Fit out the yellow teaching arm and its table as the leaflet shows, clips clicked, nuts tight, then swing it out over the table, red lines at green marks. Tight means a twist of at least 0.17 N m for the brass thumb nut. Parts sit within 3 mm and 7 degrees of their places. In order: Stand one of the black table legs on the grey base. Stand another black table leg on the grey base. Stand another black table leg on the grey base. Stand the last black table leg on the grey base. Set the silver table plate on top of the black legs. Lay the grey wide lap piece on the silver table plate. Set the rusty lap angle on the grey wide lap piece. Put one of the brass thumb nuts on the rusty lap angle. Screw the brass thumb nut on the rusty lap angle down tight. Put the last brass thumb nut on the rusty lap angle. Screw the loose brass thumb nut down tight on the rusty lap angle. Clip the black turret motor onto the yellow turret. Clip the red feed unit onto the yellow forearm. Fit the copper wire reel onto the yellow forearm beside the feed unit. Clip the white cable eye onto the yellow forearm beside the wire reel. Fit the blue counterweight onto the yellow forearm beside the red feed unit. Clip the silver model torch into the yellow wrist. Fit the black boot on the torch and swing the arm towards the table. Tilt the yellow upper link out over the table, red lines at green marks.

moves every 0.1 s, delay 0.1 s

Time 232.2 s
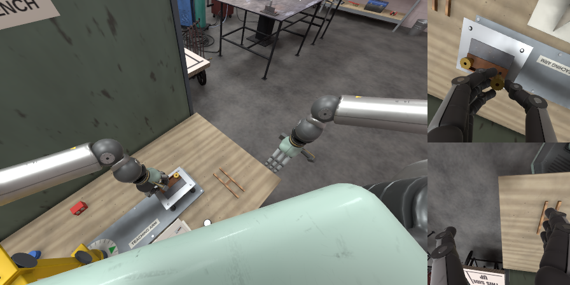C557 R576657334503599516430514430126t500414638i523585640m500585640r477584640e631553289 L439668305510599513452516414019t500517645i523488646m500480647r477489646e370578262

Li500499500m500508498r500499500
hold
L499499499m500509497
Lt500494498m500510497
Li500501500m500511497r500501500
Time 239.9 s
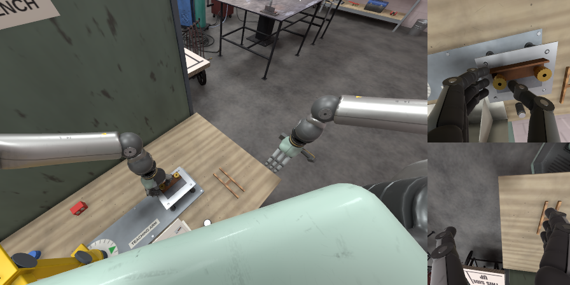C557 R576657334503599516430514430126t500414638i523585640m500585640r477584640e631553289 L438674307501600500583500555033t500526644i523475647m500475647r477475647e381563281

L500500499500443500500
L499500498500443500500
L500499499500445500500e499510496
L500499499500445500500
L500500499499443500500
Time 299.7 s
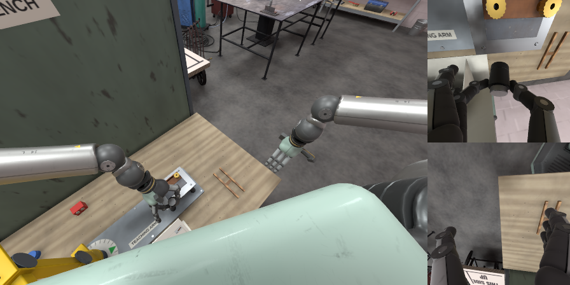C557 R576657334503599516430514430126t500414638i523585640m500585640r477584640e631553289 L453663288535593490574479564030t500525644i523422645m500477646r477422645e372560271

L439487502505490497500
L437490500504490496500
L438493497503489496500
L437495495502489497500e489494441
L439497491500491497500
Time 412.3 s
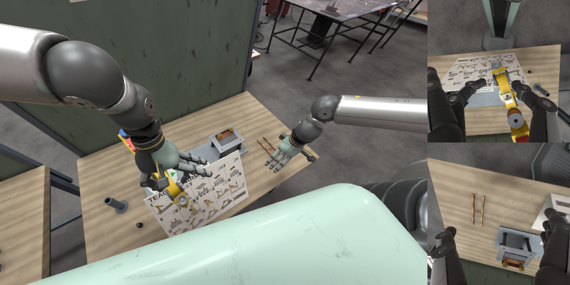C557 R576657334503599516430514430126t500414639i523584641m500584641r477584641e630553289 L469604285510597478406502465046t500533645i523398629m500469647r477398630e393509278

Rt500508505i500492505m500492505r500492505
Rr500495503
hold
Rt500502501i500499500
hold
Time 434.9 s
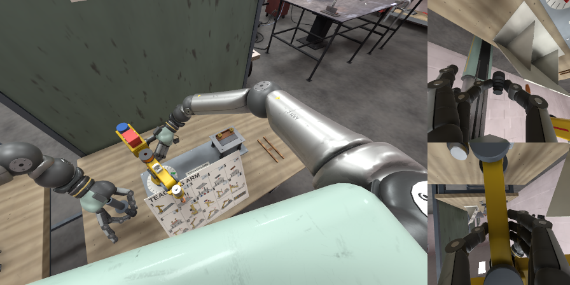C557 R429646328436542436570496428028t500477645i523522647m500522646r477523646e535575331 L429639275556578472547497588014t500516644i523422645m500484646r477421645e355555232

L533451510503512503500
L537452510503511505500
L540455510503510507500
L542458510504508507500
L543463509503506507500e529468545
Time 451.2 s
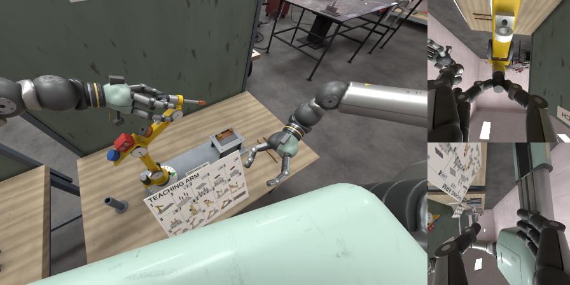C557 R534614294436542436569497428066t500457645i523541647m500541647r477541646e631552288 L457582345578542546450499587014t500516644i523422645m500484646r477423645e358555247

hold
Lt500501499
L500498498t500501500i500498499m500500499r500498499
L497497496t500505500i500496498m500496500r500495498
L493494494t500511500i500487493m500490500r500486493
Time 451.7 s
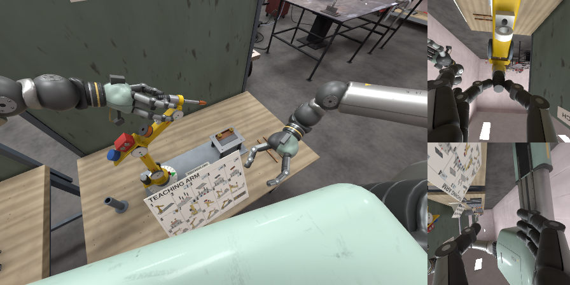C557 R534614294436542436569497428066t500457645i523541647m500541647r477541646e631552288 L457582345578542546450499587018t500518644i523422645m500482646r477422645e358555248

L488489492t500510501i500486492m500491501r500483491
L485485490i500487491r500484490
L485485490i500488491r500490492
L487487491i500491493r500494495
L493492495r500496496
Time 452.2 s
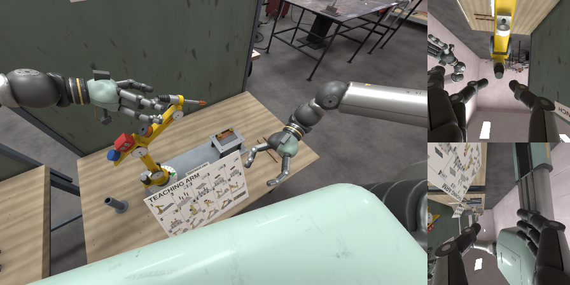C557 R534614294436542436569497428066t500457645i523541647m500541647r477541646e631552289 L451576342578542546450499587037t500528645i523404634m500473647r477402633e356553242

L498497498i500497497
Lr500496496
Lr500496496
L499500497t500498500m500502500r500496496
L491503493499499498500t500495500i500499500m500505500
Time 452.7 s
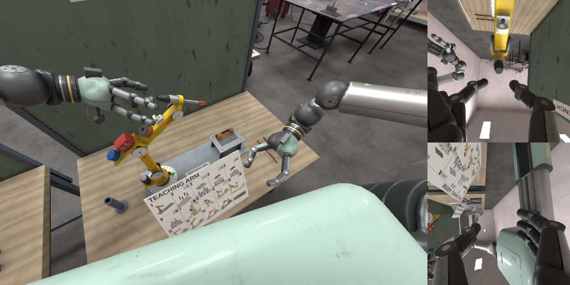C557 R534614295436542436569497428066t500457645i523541647m500541647r477541646e631552288 L449574341578542546450499587038t500529645i523398629m500473647r477401633e356552240

L481509488498498496500
L470518482497497494500t500495500m500505500
L461527477497496492500t500495500m500505500
L457530475497496491500t500495500m500505500
L457530474498496491500t500495500m500505500
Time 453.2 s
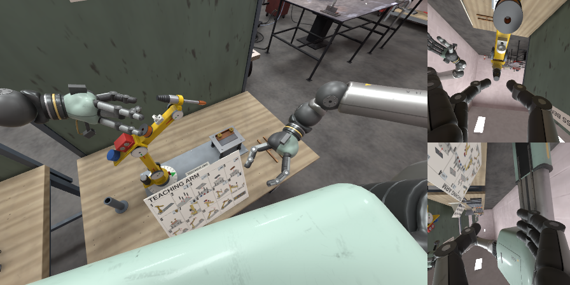C557 R534614294436542436569497428066t500457645i523541647m500541647r477541646e631552288 L436582334580538548446507584026t500523645i523397629m500479647r477402633e353555225

L459529474500496491500t500495500m500505500
L458530474502496491500t500495500m500505500
L458530474503497492500t500495500m500505500
L460530474504498492500t500495500m500505500
L462533476506499492500t500495500m500505500
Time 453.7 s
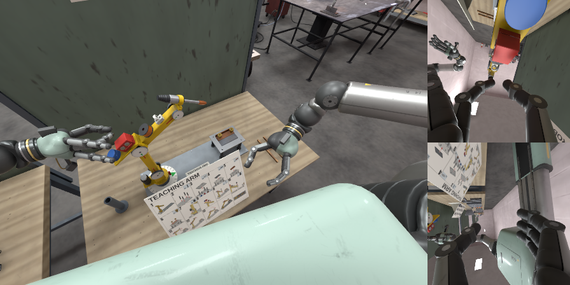C557 R534614295436542436569497428066t500457645i523541647m500541647r477541646e631552289 L413599321581524553442516580012t500516645i523397629m500486647r477402633e354556205

L464538478508499492500t500495500m500505500
L471544482510500492500t500495500m500505500
L480551486512502493500t500495500m500505500
L496553496513504496500t500499500m500501500e504546540
L512553504512504497500t500492497i500501501m500512495r500497497
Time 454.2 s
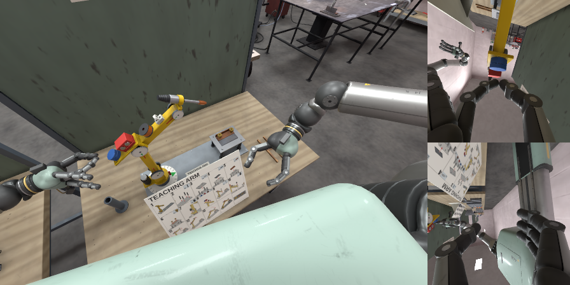C557 R534614295436542436569497428066t500457645i523541647m500541647r477541646e631552289 L395621310583503555445511583000t500509645i523397629m500493647r477402633e354564208

L526545513510503498500t500483491i500504503m500526485r500499499
L534537517507502499500t500480489i500508506m500530481r500504503
L534524518505502500500t500487494i500506505m500520489r500509506
L530514517t500495497i500506505m500510495r500510507
L524507513t500500499i500507505m500503498r500504502
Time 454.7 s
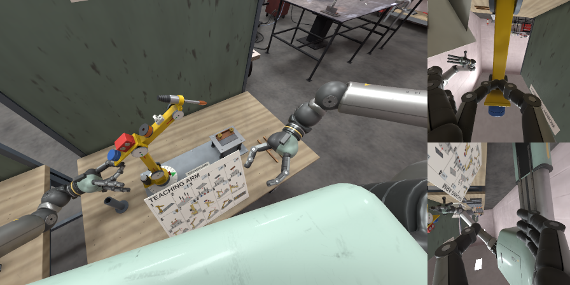C557 R534614295436542436569497428066t500457645i523541647m500541647r477541646e631552289 L407643316587492549451499587000t500507644i523404634m500495646r477409639e361588225

L518502509m500502498r500496497
L509500505t500499499i500503502r500492494
Li500501501r500490493
Li500501500m500503499r500490493
Li500499499
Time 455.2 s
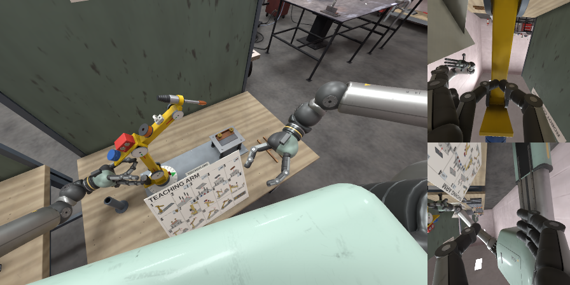C557 R534614295436542436569497428066t500457645i523541647m500541647r477541646e631552289 L415646321587492549451498587000t500509644i523410639m500494646r477413641e362590230

hold
Li500499499r500495496
hold
hold
L506499502i500499500
L512499505499500500500
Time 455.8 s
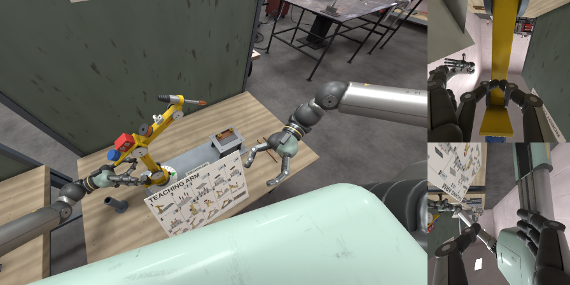C557 R534614295436542436569497428066t500457645i523541647m500541647r477541646e631552289 L415646321587492549451498587000t500509644i523410639m500494646r477409638e362589230

L513498506498500502500m500504499
L510497506498500505500i500500499
L509497504497500506500i500499499
L512497506496500506500t500489495i500499499m500518491r500495496
L517497508496500507500t500479488i500502501m500532479r500496497
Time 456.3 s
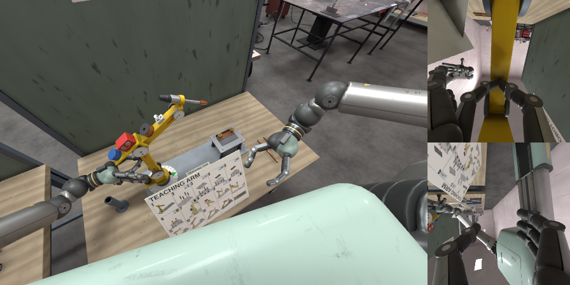C557 R534614295436542436569497428066t500457645i523541647m500541647r477541646e632552290 L420645324587500550450499587000t500508644i523409638m500495646r477409638e361585233

L521497510495501509500t500474485i500506504m500538472r500499499
L524497511494501509500i500507504m500537473r500501501e496481513
L526498512494501510500t500476486i500507504r500502501
L525499510494501510500i500506503
L520500508494501510500t500476486i500506503m500538473
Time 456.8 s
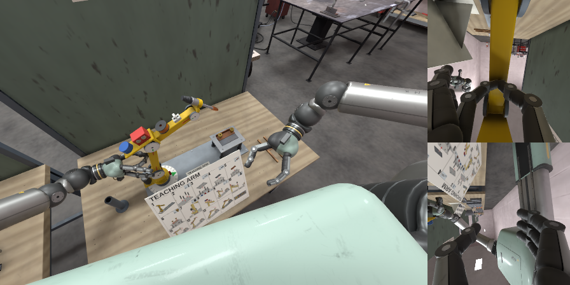C557 R534614295436542436569497428066t500457645i523541647m500541647r477541646e631552289 L427645329585520549450499587000t500506642i523416642m500496645r477412640e358574235

L516500506494501510500r500498499
L519502508494501510500
L522503510494501510500i500502501
L523505510494501509500
L521505508493500510500
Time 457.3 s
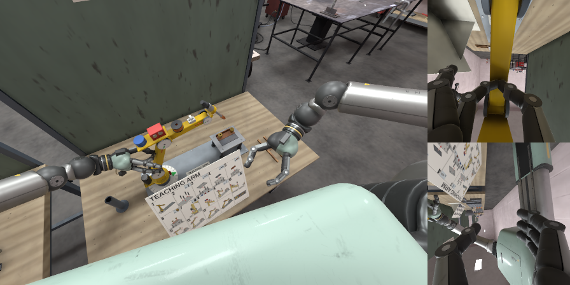C557 R534614295436543436569497428066t500457645i523541647m500541647r477541646e632552290 L434645333579540545451499587000t500506642i523421645m500496645r477412641e358567241

L518505506494500510500
L513504505495500509500
L515506506495501508500
L513506505497501505500
hold
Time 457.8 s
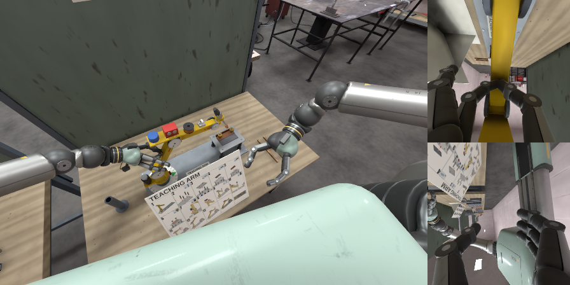C557 R534614295436543436569497428066t500457645i523541647m500541647r477541646e632552290 L439647336571557541451499587000t500506643i523422645m500496645r477411640e360563248

Lm500538472
hold
hold
Lt500475485
hold
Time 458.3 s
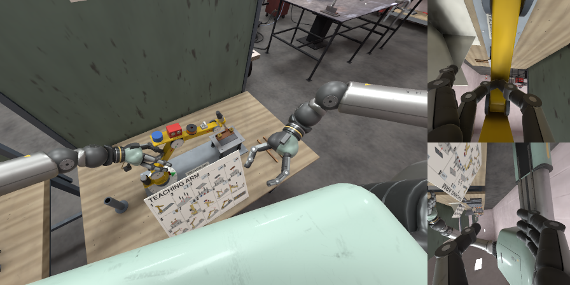C557 R534614295436542436569497428066t500457645i523541647m500541647r477541646e631552289 L440648335571558540451499587000t500506643i523422645m500496645r477411640e359563249

hold
L503500500499500501500
L504501501498500502500
L505502501498500503500
L506503502
L506503502499500502500
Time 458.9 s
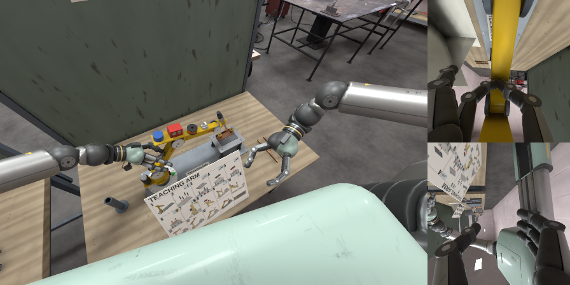C557 R534614295436542436569497428066t500457645i523541647m500541647r477541646e631552289 L440649336569561539451499587000t500506643i523422645m500495645r477411640e360562251

L505502501498500503500
hold
L501499499
hold
hold
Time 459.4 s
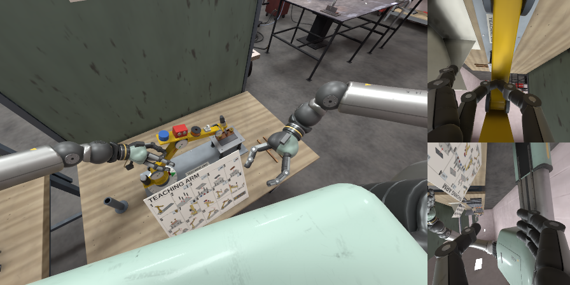C557 R534614294436542436569497428066t500457645i523541647m500541647r477541646e631552288 L442650336567564538451500587000t500505643i523422645m500495646r477411640e361562252

hold
hold
Lt500479487i500504501m500536475r500502501
Lt500485491i500507503m500528482r500505503
Lt500491495i500507503m500519489r500506503
Lt500497498i500507503m500510495r500504502
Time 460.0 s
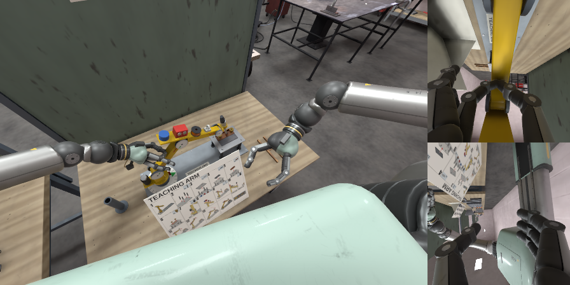C557 R534614294436542436569497428066t500457645i523541647m500541647r477541646e631552288 L442650336567564538451500587000t500506643i523425646m500495646r477415643e361562253

Lt500502500i500503501m500501499r500497498
Li500492497r500489494
L499499499i500486494r500486491
L495495496i500485493r500487492
L491491494t500500499i500489494r500493495
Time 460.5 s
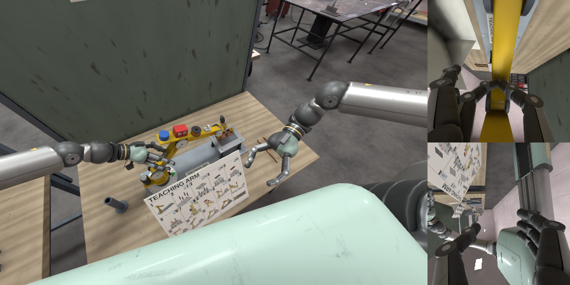C557 R534614294436542436569497428066t500457645i523541647m500541647r477541646e631552288 L442650336567564538451500587000t500509643i523423646m500494646r477416643e361562253

L489490493t500506501i500490494m500495501e496490493
L488489492t500518502i500487492m500482502r500492494e496491492
L485485490t500524501i500485489m500475501r500484488
L480481487m500479500
L476477484r500491492
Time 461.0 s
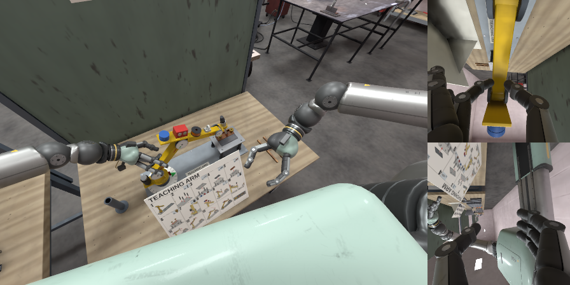C557 R534615294436542436569497428066t500457645i523541647m500541647r477541646e631552289 L436644333567564538451499587025t500523645i523402634m500479647r477406637e358558246

L473474483t500505500i500496496m500496500
L472472483t500501500m500499500r500497497
L474474484r500497498
L479479487
L484484490m500501500
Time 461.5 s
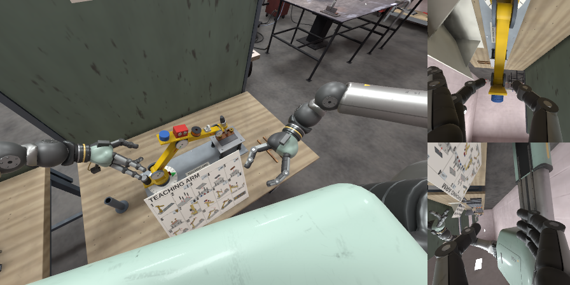C557 R534615295436542436569497428066t500457645i523541647m500541647r477541646e631552289 L421631325567564538451499587047t500533645i523401632m500468647r477400631e353552229

L491491494t500499500
hold
hold
hold
hold
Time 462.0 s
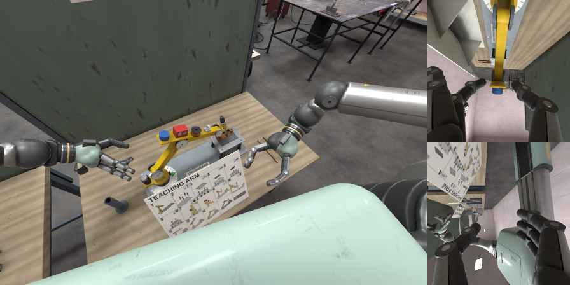C557 R534615295436542436569497428066t500457645i523541647m500541647r477541646e631552289 L417626322567564538451500587046t500533645i523401632m500469647r477398629e353551224

hold
hold
hold
hold
hold
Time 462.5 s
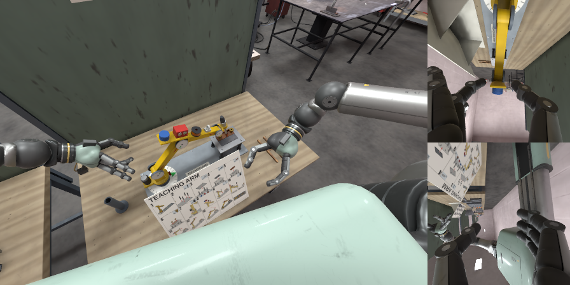C557 R534615295436542436569497428066t500457645i523541647m500541647r477541646e631552289 L417626322567564538451500587046t500533645i523401632m500469647r477398629e353551224

hold
hold
hold
hold
hold
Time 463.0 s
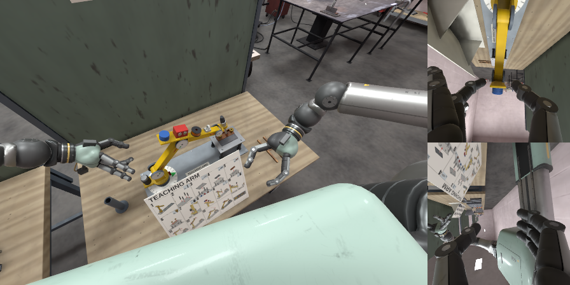C557 R534615295436542436569497428066t500457645i523541647m500541647r477541646e631552289 L417626322567564538451500587046t500533645i523401632m500469647r477398629e353551224

done
